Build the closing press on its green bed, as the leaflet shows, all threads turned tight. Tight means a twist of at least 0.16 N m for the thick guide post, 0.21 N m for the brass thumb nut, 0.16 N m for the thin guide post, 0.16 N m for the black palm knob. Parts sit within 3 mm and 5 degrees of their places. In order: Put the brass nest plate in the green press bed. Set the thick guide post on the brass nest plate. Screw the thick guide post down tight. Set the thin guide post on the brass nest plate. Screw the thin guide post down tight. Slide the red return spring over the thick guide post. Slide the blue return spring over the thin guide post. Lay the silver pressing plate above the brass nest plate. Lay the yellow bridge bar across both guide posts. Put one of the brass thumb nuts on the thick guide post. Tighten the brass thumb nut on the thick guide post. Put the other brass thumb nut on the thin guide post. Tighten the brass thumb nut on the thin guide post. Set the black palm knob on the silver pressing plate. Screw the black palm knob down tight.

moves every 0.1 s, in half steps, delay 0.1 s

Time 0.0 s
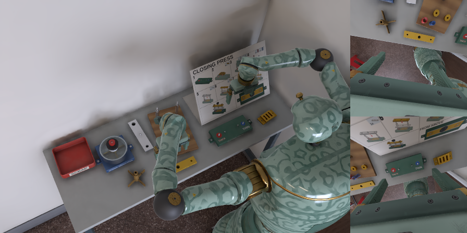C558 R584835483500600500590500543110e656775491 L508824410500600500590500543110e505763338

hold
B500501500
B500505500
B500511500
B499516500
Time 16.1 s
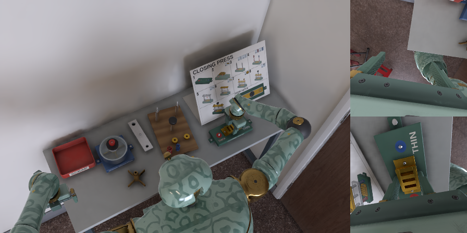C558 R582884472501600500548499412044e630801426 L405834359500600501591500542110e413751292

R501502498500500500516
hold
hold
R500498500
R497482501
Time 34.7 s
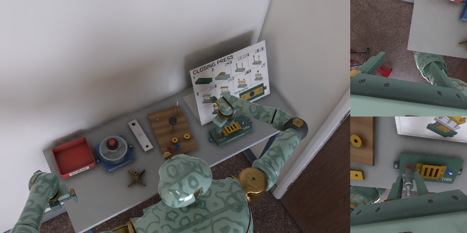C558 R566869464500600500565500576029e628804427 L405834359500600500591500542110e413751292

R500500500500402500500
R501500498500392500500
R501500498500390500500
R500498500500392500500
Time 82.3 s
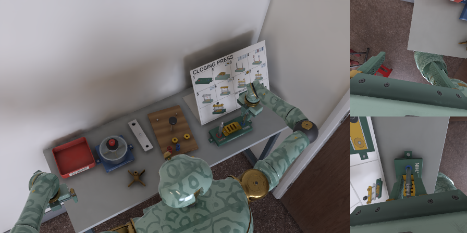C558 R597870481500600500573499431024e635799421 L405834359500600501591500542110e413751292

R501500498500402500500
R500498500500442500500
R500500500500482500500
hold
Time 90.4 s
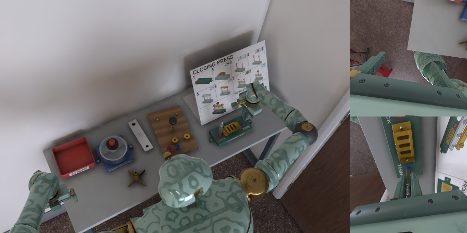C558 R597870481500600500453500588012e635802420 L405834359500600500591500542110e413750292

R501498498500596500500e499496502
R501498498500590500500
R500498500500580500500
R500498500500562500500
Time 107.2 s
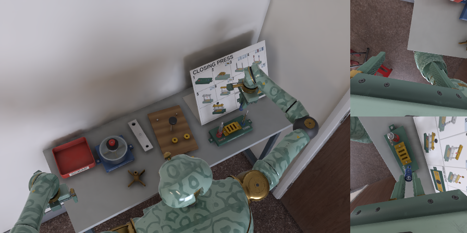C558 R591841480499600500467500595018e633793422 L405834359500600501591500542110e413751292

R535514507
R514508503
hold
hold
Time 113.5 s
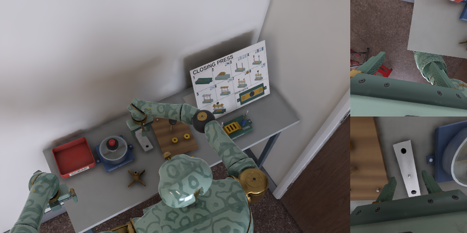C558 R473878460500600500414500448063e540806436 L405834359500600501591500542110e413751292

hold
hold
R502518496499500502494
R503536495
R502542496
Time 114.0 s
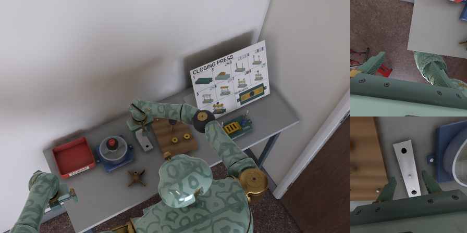C558 R474881460500600499414500448057e540809436 L405834359500600501591500542110e413751292

R500540500
R500530500
R501518498
R500506500
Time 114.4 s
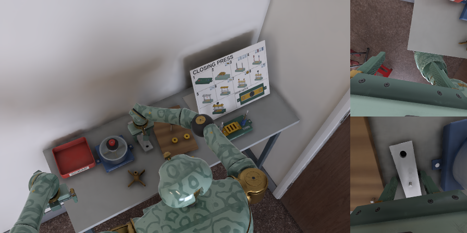C558 R474889460500600499414500448057e539813435 L405834359500600500591500542110e413751292

hold
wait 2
R501500498
R501500498500500500460
R500500500500500500460
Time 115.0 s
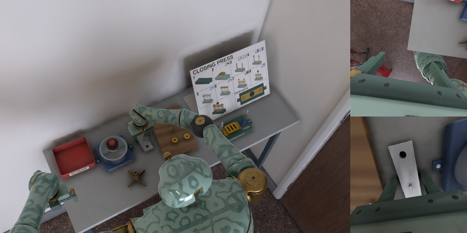C558 R474890460500600500414500448057e539813435 L405834359500600500591500542110e413751292

R500498500500500500460
R500498500500500500490
R501482498500500500490
R501454498500500500490
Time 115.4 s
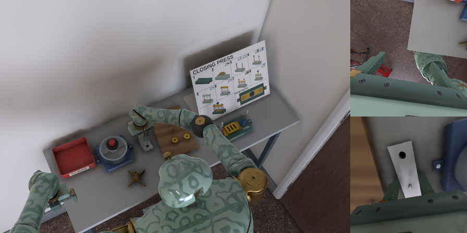C558 R474890460500600499414499448044e539814434 L405834359500600500591500542110e413751292

R507422499500496500500
R514398499500488500500
R528386499500476500500
R541386499500468500500
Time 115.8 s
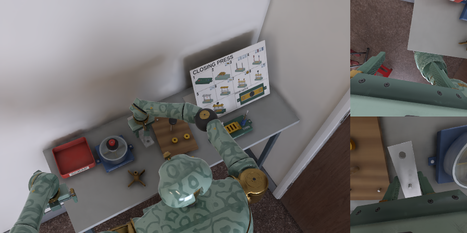C558 R476871460499600500418500443044e546799439 L405834359500600500591500542110e413751292

R559396500498462499500
R576410502498458499500
R591426503498454499500
R603442502498450499500
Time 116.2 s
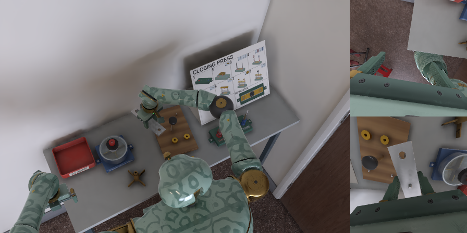C558 R490850461499600500439499421044e563786443 L405834359500600500591500542110e413751292

R612458503498450499500
R616472503501450498500
R618484504500448500500
R620494505498448499500
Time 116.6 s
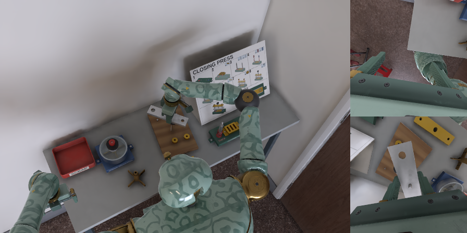C558 R511843462500600500468500405044e581781443 L405834359500600501591500542110e413751292

R621502503498448499500
R621506503499450497500
R620506505501452498500
R620506505500454500500
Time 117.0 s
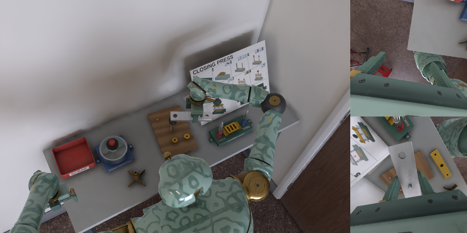C558 R540843463500600500511500401044e610781436 L405834359500600501591500542110e413751292

R621506503498456499500
R621508503498460499500
R616514503500468500500
R610522502501478498500
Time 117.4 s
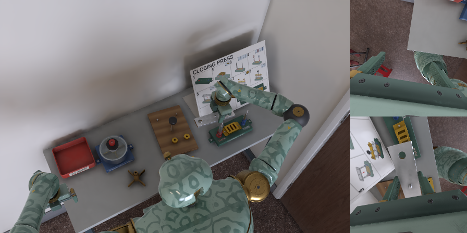C558 R566845465500600499542499409044e629787424 L405834359500600501591500542110e413751292

R591526503499488497500
R565526501
R538518500
R516508499
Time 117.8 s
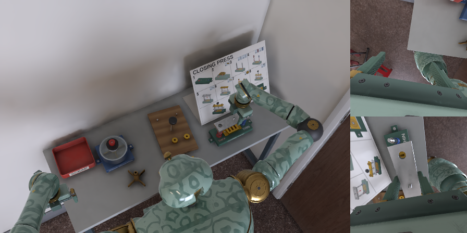C558 R582850465501600499549499413044e637792418 L405834359500600501591500542110e413751292

hold
hold
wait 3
R499496497
hold
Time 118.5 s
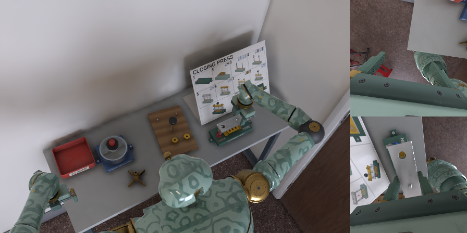C558 R584851465501600499548499413044e638793417 L405834359500600500591500542110e413751292

hold
hold
R501498514
R503498529
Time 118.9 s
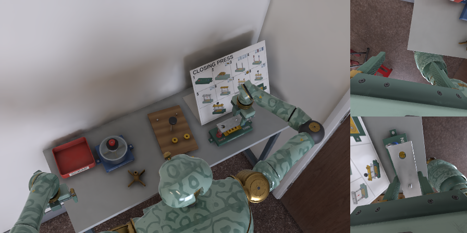C558 R584851466501600499548499413044e637792417 L405834359500600501591500542110e413751292

R505500534
R504502531
R504504522502500501500
R502508513
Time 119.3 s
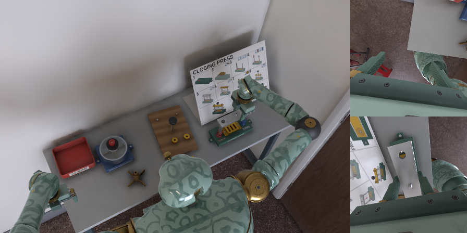C558 R585852473501600499548499413044e634791421 L405834359500600500591500542110e413751292

R500518504
R500526500
R500526500
R501524498
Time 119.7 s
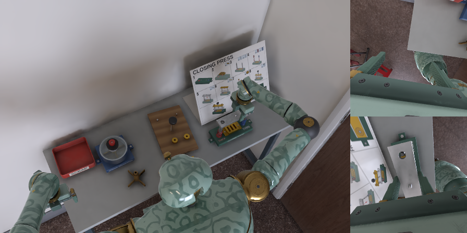C558 R585857474501600499549499413044e634792421 L405834359500600500591500542110e413751292

R501518498
R501512498
R500504500
hold
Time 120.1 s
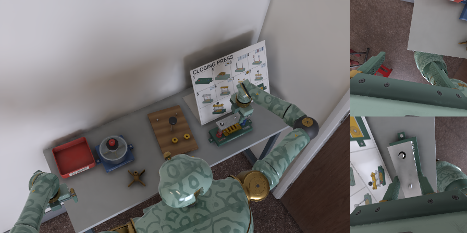C558 R585861474501600499549499413044e633793422 L405834359500600500591500542110e413751292

R501498498
hold
R501500498
R500514500
R500530500
R501538498
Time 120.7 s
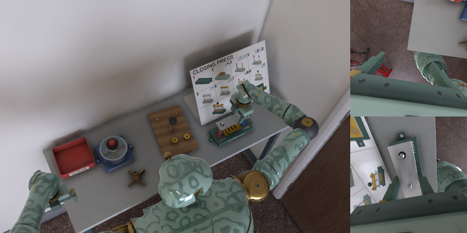C558 R585864474501600499549499413044e633794422 L405834359500600501591500542110e413751292

R501538498
R501530498
R501520498
R500510500
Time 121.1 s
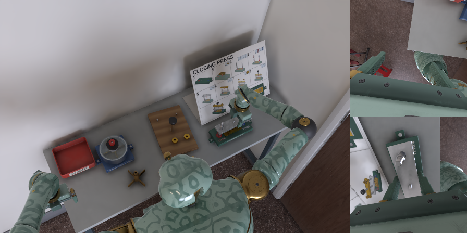C558 R585871474500600499549499413044e633796423 L405834359500600500591500542110e413751292

R500504500
hold
hold
R501500498501500498517
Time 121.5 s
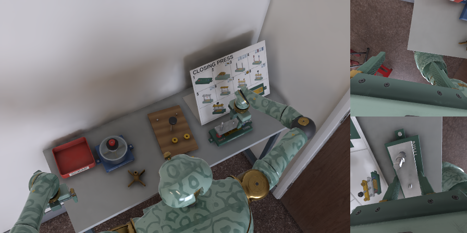C558 R585873474500600499549499413044e632797423 L405834359500600501591500542110e413751292

hold
hold
hold
R500494500
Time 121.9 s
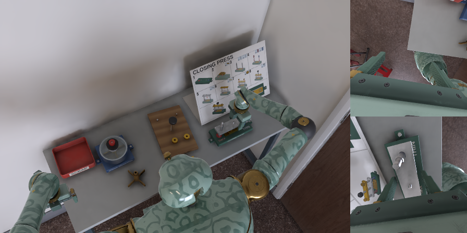C558 R585873474501600500549499413061e632797423 L405834359500600500591500542110e413751292

R499468497
R499442488
R495438454
R489450417
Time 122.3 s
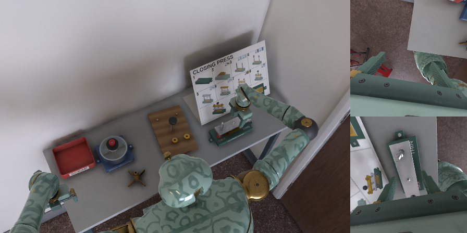C558 R585863470501600500549499413061e636795419 L405834359500600500591500542110e413751292

R479484398497502501500
R463520394497502501500
R439536406
R417536422500502500500e467486541
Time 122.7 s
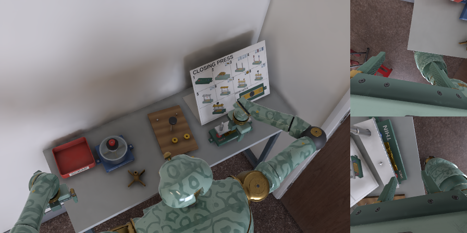C558 R577864448501600500548500412061e640798415 L405834359500600500591500542110e413751292

R401534434
R394532444
R390532451497502501500
R387532456
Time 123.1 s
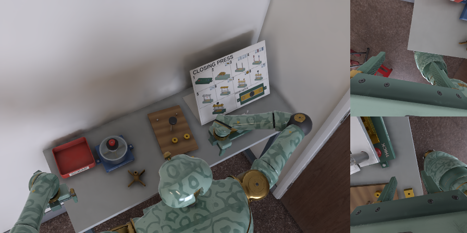C558 R558871437501600500547500412061e629794426 L405834359500600500591500542110e413751292

R386532460499502502500
R386530460501502503500
R387528461
R395526463
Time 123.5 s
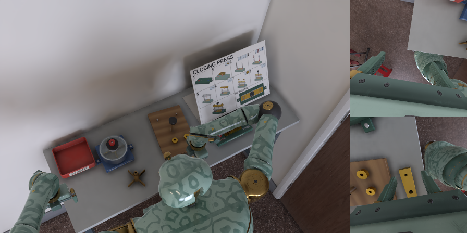C558 R533877428501600500546500411061e603797441 L405834359500600500591500542110e413751292

R417520469
R441512478
R471506487
R491502495
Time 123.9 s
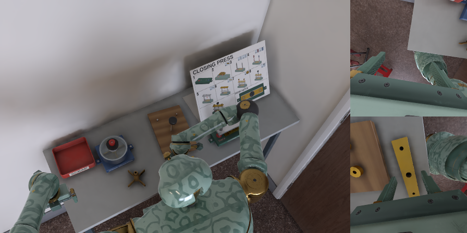C558 R517881422501600500545500411061e581802446 L405834359500600500591500542110e413751292

hold
R499500497500502500500
hold
R500500500
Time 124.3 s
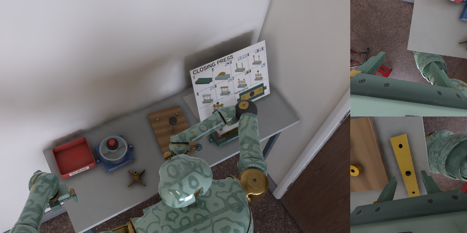C558 R517881422500600500545500411061e581802446 L405834359500600501591500542110e413751292

R502502501500498500489
R502520501
R500536500500498500500
R500536500
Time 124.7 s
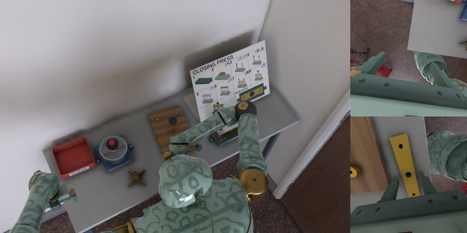C558 R517884422501600500546500411050e581803446 L405834359500600501591500542110e413751292

R500524500
R500512500
hold
hold
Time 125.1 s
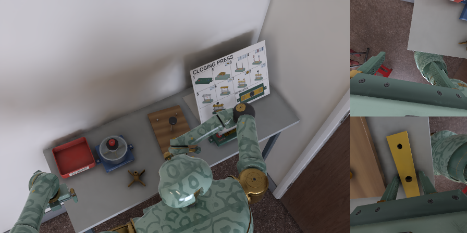C558 R517889422500600500546500411050e580807446 L405834359500600501591500542110e413751292

hold
R501498498500498500460
R501498498500498500460
R500500500500500500460
hold
R506484501
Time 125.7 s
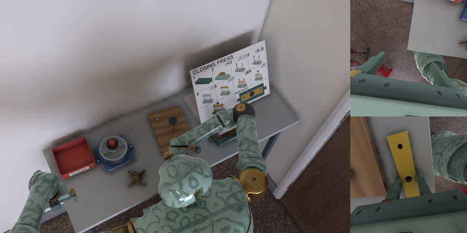C558 R517889422500600500547500411036e580807446 L405834359500600501591500542110e413751292

R512456502
R535436512e547450498
R570432521e585442489
R599442532
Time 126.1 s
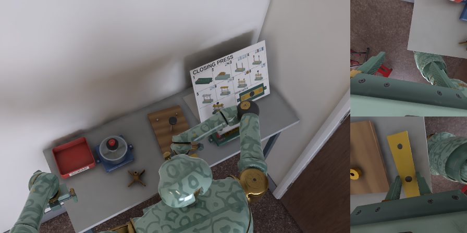C558 R522879424500600500547500412036e591797445 L405834359500600501591500542110e413751292

R612458537
R615466538500498500500
R615468538
R614466545
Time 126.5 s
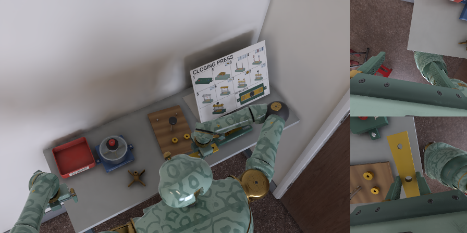C558 R547870433499600500548501412036e620793433 L405834359500600501591500542110e413751292

R611466552499500497500
R601462561499498497500
R594458570
R584454581
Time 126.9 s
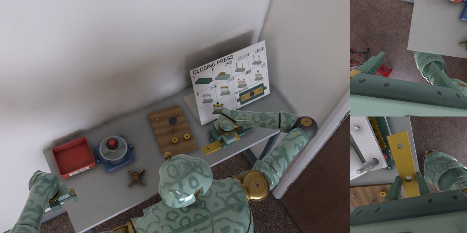C558 R567863444500600500548500412036e635794421 L405834359500600501591500542110e413751292

R570452589
R554458581
R538468561501498498500
R523478537
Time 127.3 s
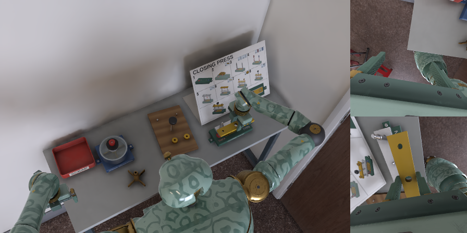C558 R583853463501600499548499412036e638794416 L405834359500600501591500542110e413751292

R510490515
hold
R500498500
hold
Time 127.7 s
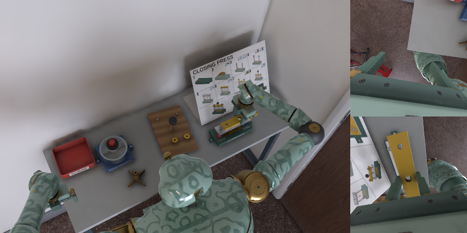C558 R585851466501600500549499413036e638794417 L405834359500600501591500542110e413751292

R497498505e494492503
R492498516e485484512
R488498523
R487500525
